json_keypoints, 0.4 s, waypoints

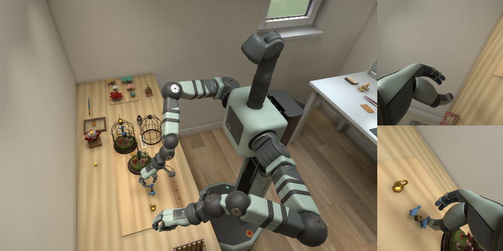R 533 16 83, 0 -1 -100, 100 5 0, 32, tips 12 17 105, 20 62 105, 5 61 105, -8 34 55. L 531 330 303, 42 2 -91, -88 27 -40, 32, tips 12 -17 104, 20 -62 105, 6 -62 105, -8 -33 55. Base. Camera 579 656 1113, -24 -66 -71, -95 30 4
{"right": {"points": [534.0, 16.4, 202.7, 507.6, 14.4, 82.8, 559.3, 17.1, 82.5], "thumb": [12.4, 17.2, 104.6], "index": [19.9, 61.9, 105.1], "middle": [5.3, 61.2, 105.3], "ring": [-7.9, 33.6, 55.1]}, "left": {"points": [480.9, 327.6, 411.7, 507.7, 337.1, 292.3, 553.7, 323.2, 312.9], "thumb": [12.4, -17.0, 104.2], "index": [19.8, -61.8, 105.4], "middle": [5.6, -61.9, 105.4], "ring": [-8.4, -33.5, 55.3]}, "base": [0.0, 0.0, 0.000]}

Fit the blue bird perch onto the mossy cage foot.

{"right": {"points": [523.8, 20.7, 146.8, 497.0, 20.8, 27.0, 549.2, 20.7, 26.7], "thumb": [12.6, 17.2, 104.7], "index": [19.7, 62.2, 105.1], "middle": [5.2, 61.2, 105.3], "ring": [-8.0, 33.6, 54.9]}, "left": {"points": [480.7, 326.6, 412.1, 507.6, 336.3, 292.6, 553.6, 322.3, 313.3], "thumb": [12.5, -16.9, 104.2], "index": [19.8, -61.9, 105.4], "middle": [5.5, -61.8, 105.5], "ring": [-8.4, -33.4, 55.3]}, "base": [0.0, -0.1, 0.000]}
